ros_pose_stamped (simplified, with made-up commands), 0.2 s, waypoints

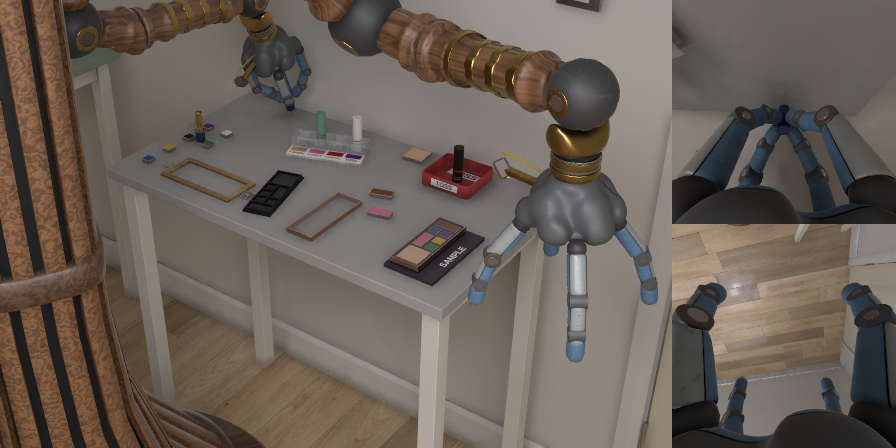R 495 -578 237, 3 0 -100, 88 -48 3, 195, tips 0 -110 179, 109 0 179, 0 109 179, -109 0 179. L 571 508 51, 34 20 -92, -92 28 -28, 14, tips 0 17 178, 17 0 179, 1 -17 178, -16 0 177. Camera -215 -1402 1017, 36 76 -54, 90 -44 -2
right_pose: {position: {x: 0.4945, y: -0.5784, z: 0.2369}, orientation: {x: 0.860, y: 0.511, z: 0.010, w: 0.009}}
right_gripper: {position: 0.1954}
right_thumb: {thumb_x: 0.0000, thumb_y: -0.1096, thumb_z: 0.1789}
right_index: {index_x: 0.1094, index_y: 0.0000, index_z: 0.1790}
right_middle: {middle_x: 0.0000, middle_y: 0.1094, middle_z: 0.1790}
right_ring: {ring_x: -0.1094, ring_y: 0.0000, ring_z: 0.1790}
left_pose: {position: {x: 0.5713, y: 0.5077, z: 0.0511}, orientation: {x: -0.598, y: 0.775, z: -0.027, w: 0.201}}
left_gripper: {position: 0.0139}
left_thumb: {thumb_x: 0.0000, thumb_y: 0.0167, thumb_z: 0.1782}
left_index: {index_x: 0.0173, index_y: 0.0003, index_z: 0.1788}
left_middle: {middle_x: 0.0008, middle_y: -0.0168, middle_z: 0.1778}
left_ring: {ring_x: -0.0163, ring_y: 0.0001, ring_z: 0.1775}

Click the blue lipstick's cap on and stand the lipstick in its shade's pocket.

right_pose: {position: {x: 0.4947, y: -0.5784, z: 0.2368}, orientation: {x: 0.860, y: 0.511, z: 0.011, w: 0.009}}
left_pose: {position: {x: 0.5527, y: 0.5042, z: 0.0741}, orientation: {x: -0.606, y: 0.769, z: -0.026, w: 0.200}}
left_gripper: {position: 0.0004}
left_thumb: {thumb_x: 0.0000, thumb_y: -0.0044, thumb_z: 0.1643}
left_index: {index_x: -0.0147, index_y: 0.0003, index_z: 0.1568}
left_middle: {middle_x: -0.0001, middle_y: 0.0123, middle_z: 0.1578}
left_ring: {ring_x: 0.0109, ring_y: 0.0000, ring_z: 0.1586}
